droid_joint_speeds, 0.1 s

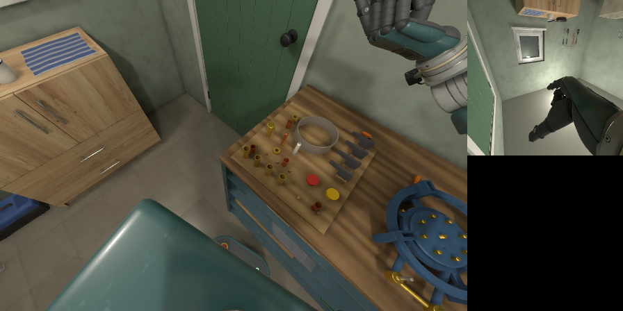R joints 67 44 -57 97 2 38 -49, 581 3 472, 45 51 73, -49 83 -28, 72, tips 15 -12 123, 15 105 124, 6 44 74, -10 40 66, -22 39 60. Torso joints 724. Base. Head 31 60. Camera 111 30 569, 43 26 -86, 51 -86 0

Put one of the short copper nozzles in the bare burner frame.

[0.01, -0.14, -0.06, 0.01, 1.03, -0.84, 0.75, 0.25, 0.000, 0.000, 0.000, 0.000, 0.000, 0.000, 0.000, 0.000, 0.000, 0.000, 0.000, 0.000, 0.000, 0.000, 0.000, -0.007, 0.000, 0.000, 0.00, 0.00, 0.00]
